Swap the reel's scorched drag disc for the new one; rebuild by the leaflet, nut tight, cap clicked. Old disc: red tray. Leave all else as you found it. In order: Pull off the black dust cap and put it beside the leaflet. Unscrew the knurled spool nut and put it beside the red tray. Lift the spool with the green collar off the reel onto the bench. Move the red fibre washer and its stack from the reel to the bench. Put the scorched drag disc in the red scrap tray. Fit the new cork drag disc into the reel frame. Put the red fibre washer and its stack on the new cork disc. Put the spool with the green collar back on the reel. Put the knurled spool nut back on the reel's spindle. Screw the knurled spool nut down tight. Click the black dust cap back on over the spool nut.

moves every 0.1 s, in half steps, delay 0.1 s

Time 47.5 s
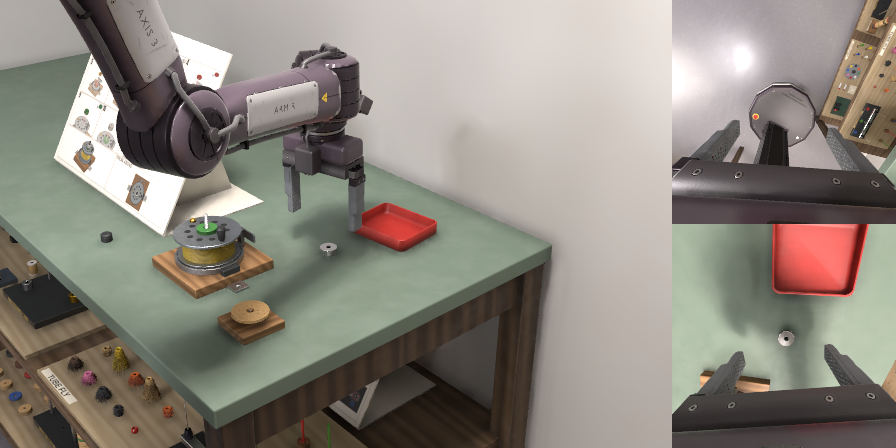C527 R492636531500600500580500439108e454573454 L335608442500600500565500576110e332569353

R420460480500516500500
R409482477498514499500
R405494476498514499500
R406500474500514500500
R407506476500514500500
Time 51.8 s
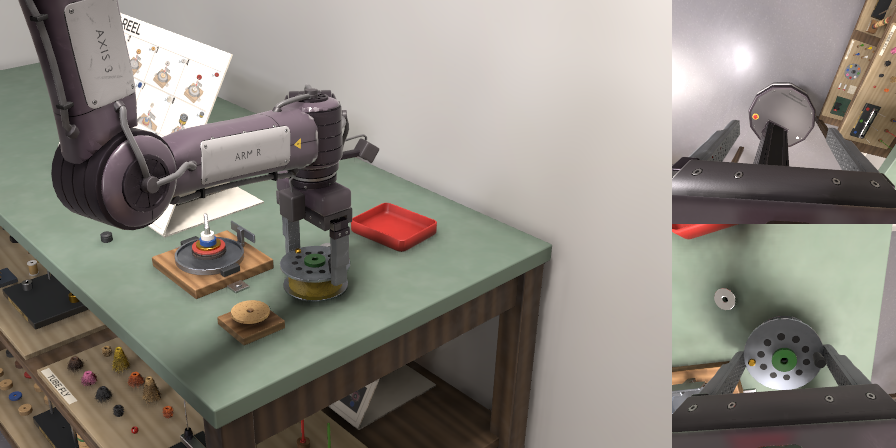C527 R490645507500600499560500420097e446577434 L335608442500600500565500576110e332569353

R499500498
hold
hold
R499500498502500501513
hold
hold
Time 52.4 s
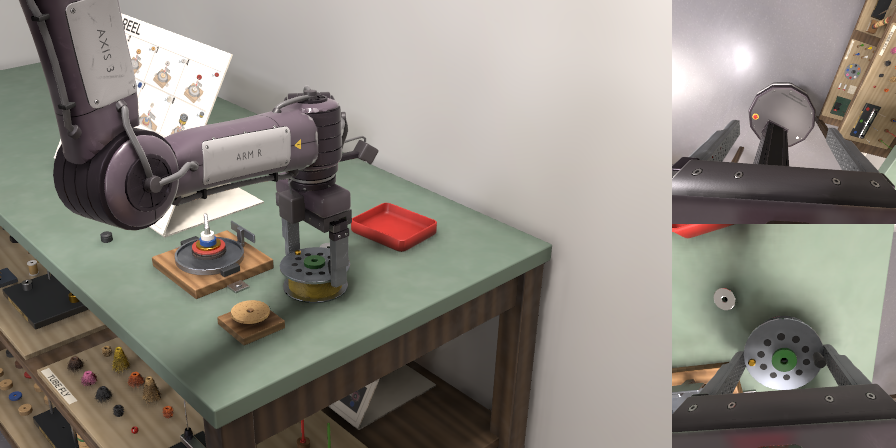C527 R490645507500600500560500420097e446577434 L335608442500600500565500576110e332569353

hold
hold
hold
R499486498
R498466499
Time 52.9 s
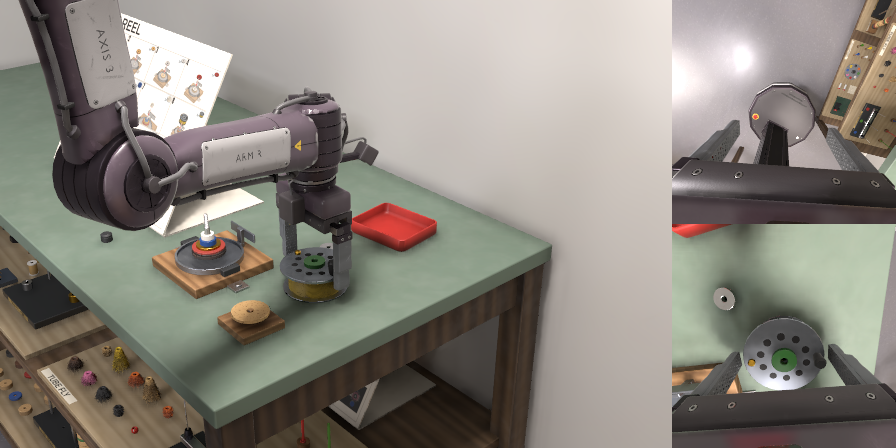C527 R490645507500600500560500420110e445577434 L335608442500600500565500576110e332569353

R494442500500500500460
R484422504500500500460
R461424511500500500460
R433448522
R414472529
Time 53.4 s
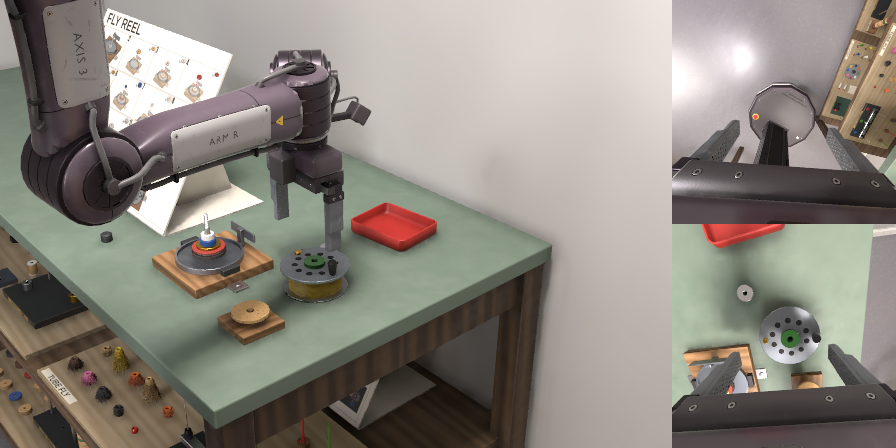C527 R484629509500600501560501420103e433577439 L335608442500600500565500576110e332569353

R407488533498500499466
R405496532
R407500533
R419502528
R440506520
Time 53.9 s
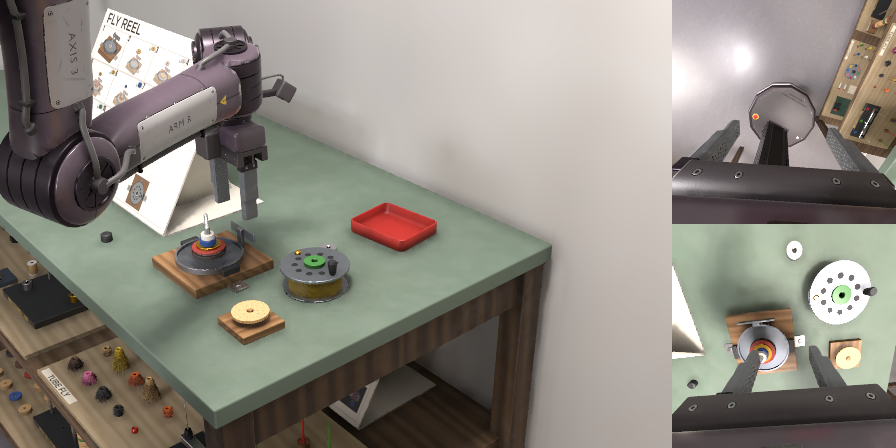C527 R458627518501600499560499420062e432577437 L335608442500600500565500576110e332569353

R466508511
R487504502
hold
hold
R500514500
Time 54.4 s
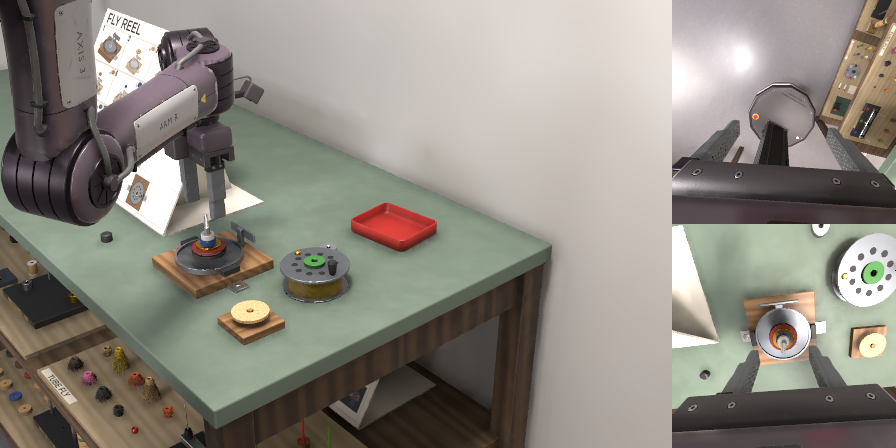C527 R451628521500600499560499420062e433577436 L335608442500600500565500576110e332569353

R500534500
R502550499
R502558499
R501548498
R499532498
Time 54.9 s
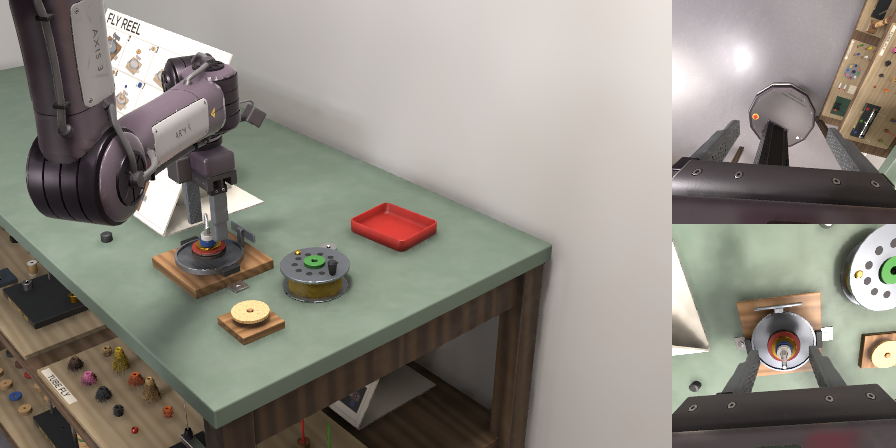C527 R452639521500600499560499420062e440577436 L335608442500600500565500576110e332569353

R499516498502500501500
R499506498
R501502498
hold
hold
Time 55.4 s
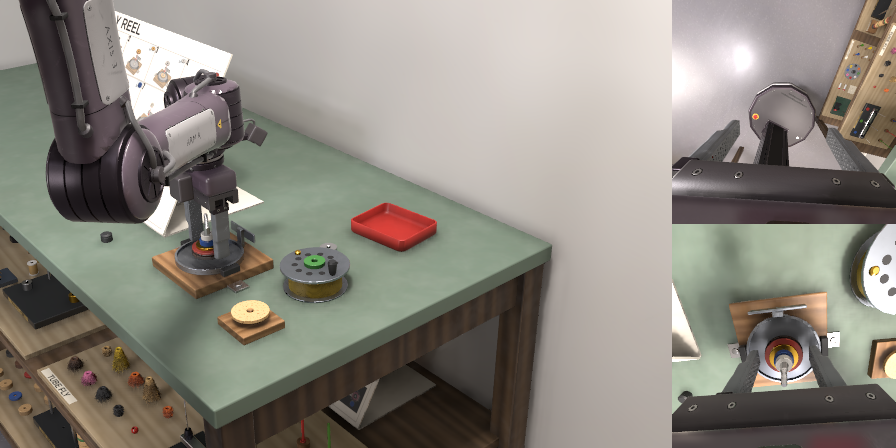C527 R452644521500600500560500420062e444577435 L335608442500600500565500576110e332569353

R501498498500500500469
hold
hold
hold
hold
hold
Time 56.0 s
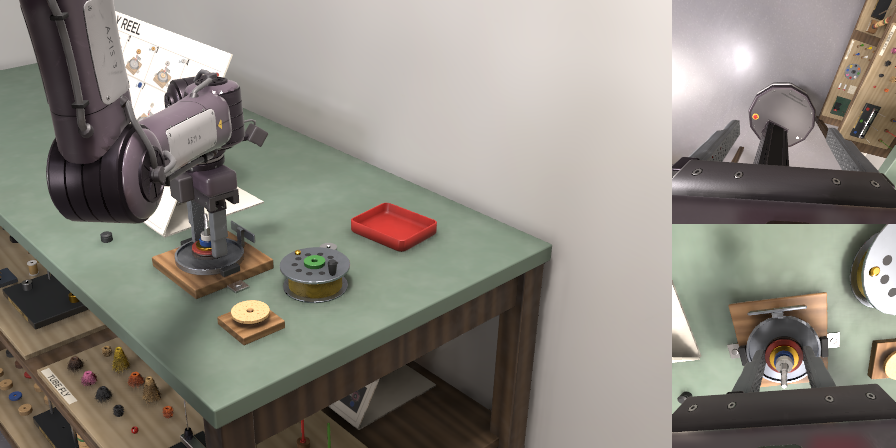C527 R452644521500600500560500420047e444577435 L335608442500600500565500576110e332569353

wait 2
R499488498
R499476498
R499460498
R499448498
R501448498
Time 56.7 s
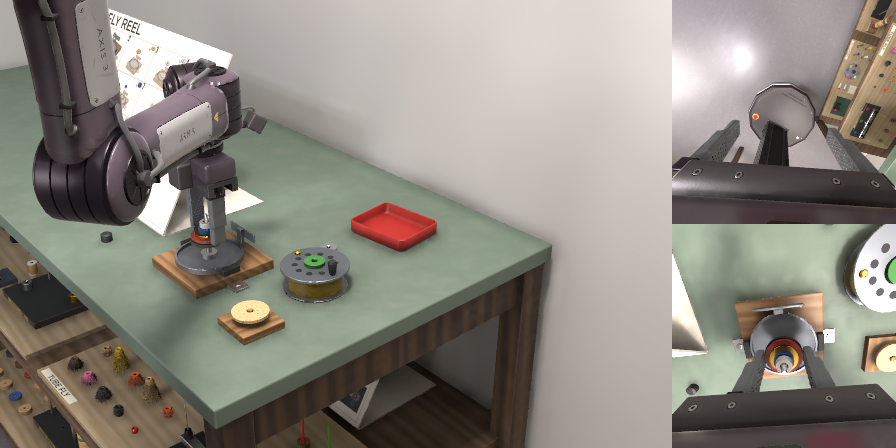C527 R452636521500600500560500420047e438577436 L335608442500600500565500576110e332569353

R501456498
R499474498
hold
hold
hold
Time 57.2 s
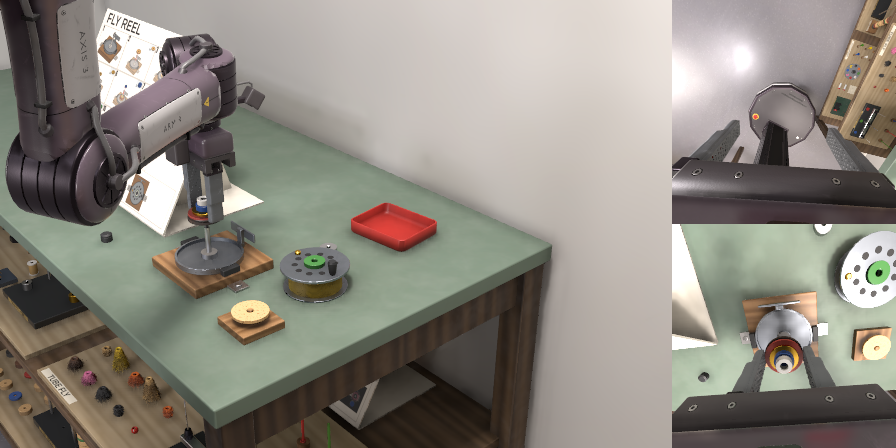C527 R451630521500600500560500420047e434577437 L335608442500600500565500576110e332569353

hold
R501504498
R501510498
R501516498
R501518498
R501520498
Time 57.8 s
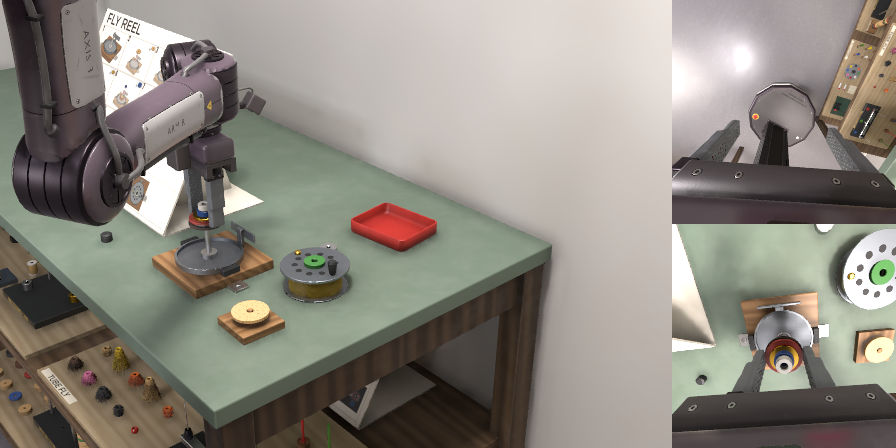C527 R452633521500600500560500420047e436577436 L335608442500600500565500576110e332569353

R499520498
R499518496
R501516498
R499528498
R499536498
